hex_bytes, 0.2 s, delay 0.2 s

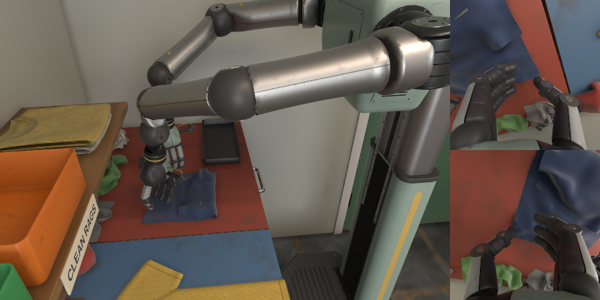R -201 649 926, 0 100 0, 48 0 -88, 30, tips 0 -25 145, 23 23 146, 0 23 147, -23 23 146. L -216 644 733, -11 99 0, -47 -5 -88, 29, tips 0 24 145, 23 -23 147, 0 -23 147, -23 -23 147. Base. Camera 1511, -1 54 84, 100 3 0

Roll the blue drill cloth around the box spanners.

7897FA82D80A7F4957C308008008008008008008008008008008008007BC8228378107FB6C1C4B800800800800800800800800800800800800800800800
